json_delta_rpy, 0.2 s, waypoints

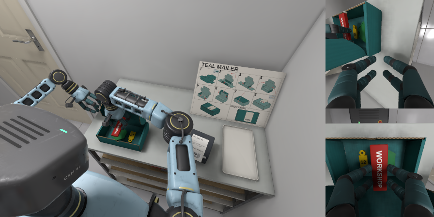R 422 120 887, 0 -1 -100, -1 100 -1, 28, tips 19 -23 130, 19 22 130, -19 22 130, -19 -22 130. L 480 273 895, 1 -58 -82, -1 82 -58, 14, tips 19 16 131, 19 -15 131, -19 -15 131, -19 15 131. Base. Camera 47 -204 1548, 61 17 -78, 25 -97 -1

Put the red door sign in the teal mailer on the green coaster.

{"right": {"position": {"x": -0.8, "y": 2.6, "z": -15.8}, "rotation": {"roll": 0.0, "pitch": 0.1, "yaw": -0.5}, "grip": 0.12, "thumb": {"thumb_x": 0.0, "thumb_y": 12.6, "thumb_z": -3.8}, "index": {"index_x": 0.0, "index_y": -22.6, "index_z": -8.9}, "middle": {"middle_x": 0.0, "middle_y": -22.6, "middle_z": -8.9}, "ring": {"ring_x": 0.0, "ring_y": 22.6, "ring_z": -8.9}}, "left": {"thumb": {"thumb_x": 0.0, "thumb_y": 0.5, "thumb_z": -0.1}, "index": {"index_x": 0.0, "index_y": -0.6, "index_z": 0.4}, "middle": {"middle_x": 0.0, "middle_y": -0.4, "middle_z": 0.4}, "ring": {"ring_x": 0.0, "ring_y": 0.4, "ring_z": 0.1}}}
